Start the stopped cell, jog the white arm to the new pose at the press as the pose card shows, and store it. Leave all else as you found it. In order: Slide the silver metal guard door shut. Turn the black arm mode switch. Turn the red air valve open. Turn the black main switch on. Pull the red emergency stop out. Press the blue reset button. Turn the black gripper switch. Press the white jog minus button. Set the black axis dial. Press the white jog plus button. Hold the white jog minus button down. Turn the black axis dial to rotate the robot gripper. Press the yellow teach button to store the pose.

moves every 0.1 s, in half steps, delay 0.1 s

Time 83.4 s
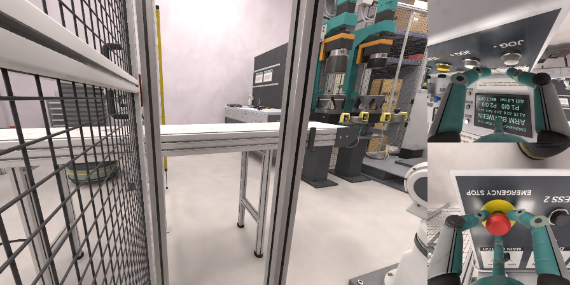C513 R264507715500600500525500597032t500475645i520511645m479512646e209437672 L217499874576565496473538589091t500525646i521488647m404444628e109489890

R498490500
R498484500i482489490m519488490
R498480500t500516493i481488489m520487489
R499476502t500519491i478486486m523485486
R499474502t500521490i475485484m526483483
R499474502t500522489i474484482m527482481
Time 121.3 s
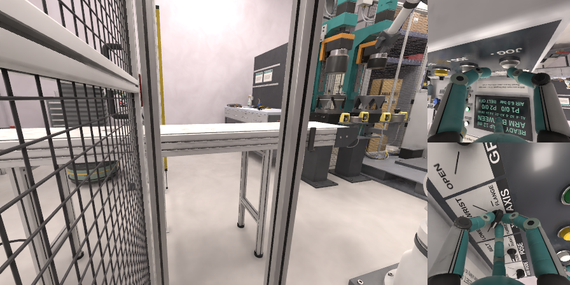C513 R267506825500600500416500555015t500484647i511507646m487509646e225443767 L218502875577564495474538589092t500526647i521488647m404445628e108489890

Ri499498500
hold
Ri500499500m500499500
Rm499499500
Rt500502499i501500500
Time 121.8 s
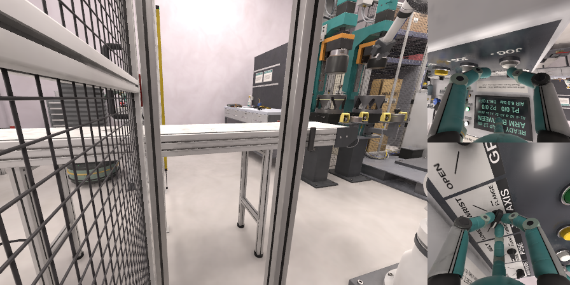C513 R267506825500600500416500555014t500483647i511507646m487508646e225443767 L218502875577564495474538589092t500526647i521488647m404445628e108489890

hold
hold
Rm499499500
hold
hold
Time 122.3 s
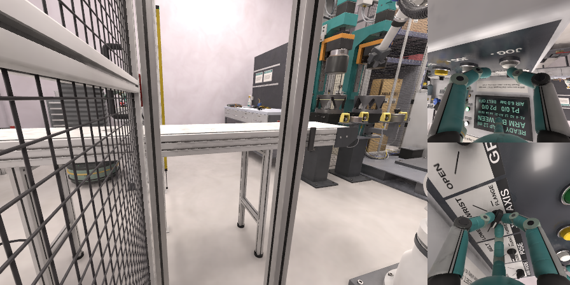C513 R267506825500600500416500555015t500483647i511507646m487508646e225443767 L218502875577564495474538589092t500526647i521488647m404445628e108489890

hold
hold
Ri500499500m500499500
hold
hold
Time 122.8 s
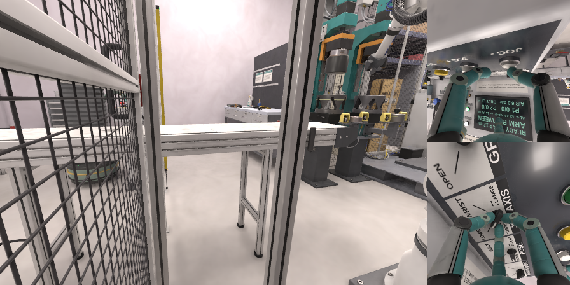C513 R267506825500600500416500555014t500483647i511507646m487509646e225443767 L218502875577564495474538589092t500526647i521488647m404445628e108489890

hold
hold
hold
Rm499499500
hold
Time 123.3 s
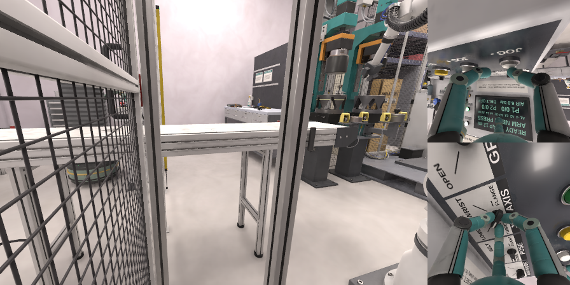C513 R267506825500600500416500555014t500483647i511507646m487508646e225443767 L218502875577564495474538589092t500526647i521488647m404445628e108489890

hold
hold
hold
Rm500499500
L499496494
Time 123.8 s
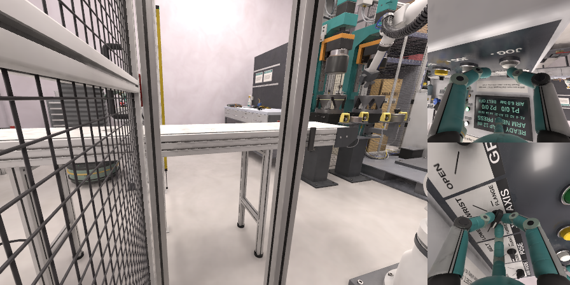C513 R267506825500600500416500555014t500483647i511507646m487509646e225443767 L218502875577564495474538589092t500526647i521488647m404445628e108489890

L499490494e510502498
L499482496
L499478496
L500482498
L500486498
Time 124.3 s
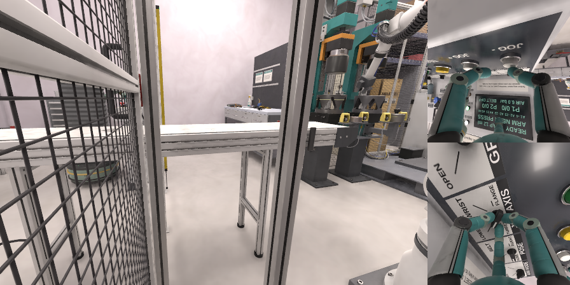C513 R267506825500600500416500555014t500483647i511507646m487509646e225443767 L218500874576564495474538589093t500528648i521488647m404445628e109489891

hold
hold
hold
hold
Rm499499500 Le503494512
Le502478533
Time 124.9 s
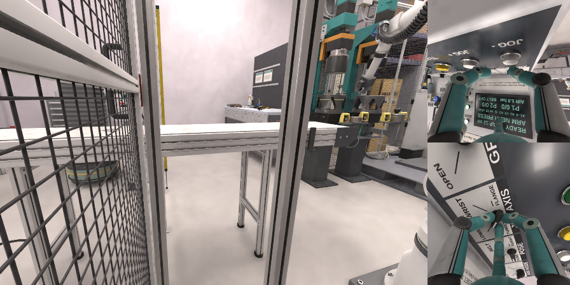C513 R267506825500600500416500555014t500483647i511507646m487509646e225443767 L218499874576564495474538589093t500528648i521488647m404445628e109488891

Le502462551
Le503450563
Rm500498500 Le507446562
R497498497500510500500i499499499 L502494485500494500500e519472534
R497498497500524500500 L507492469500486500500
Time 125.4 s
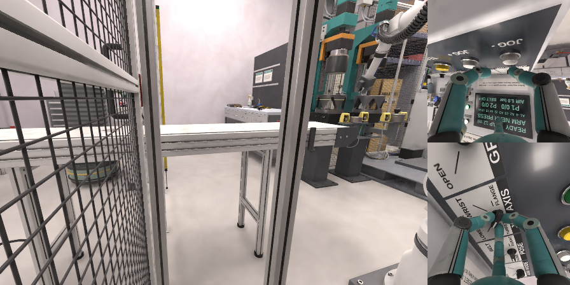C513 R267506825500600500417500555014t500483647i511507646m487508646e225443767 L218499874576564495474538589093t500528648i521488647m404445628e110480901

R497498497500548500500 L519486436500470500500
R498498499502572500500i501499500m500499500 L533482401500454500500
R500498498502590500500t500503499i500499500e500490508 L547482367500438500500e645616295
R500498498500598500500t500504499 L556486344500426500500e667596265
R499498496500590500500m499497500 L559492337502420500500e661566250
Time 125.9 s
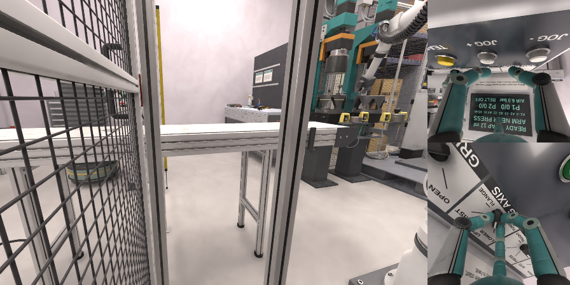C513 R267506825500600500447500585014t500483647i511506645m489510646e225442767 L224498858574565516449538577093t500528648i521488647m404445628e128496876

R498498499500574500500 L557498340501420498500e638534250
R498498499500550500500t500502499i501500500m499498500 L546502363501434498500e603510283
R496498499500528500500 L533504393501450498500e568496335
Rm499500500 L518512432502470500500e538492404
R496496499t500501500i502498501 L508526465
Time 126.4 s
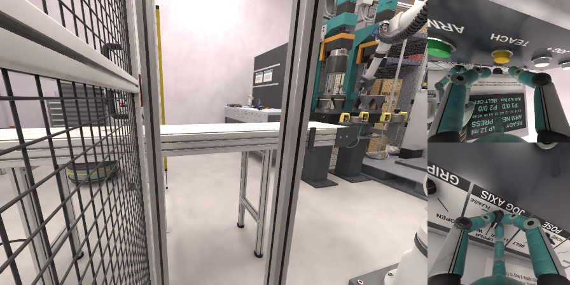C513 R267506825500600500479500598014t500484647i510508645m487509646e225441768 L233499834562564545423538551093t500528648i521488647m404445628e147500838

L501528487
Rt500502499i501497500m501499499 L500520498500498500500
Rt500502499i501498500m500499500 L498504499
Ri501499500m499499500 L500488498
L500476498
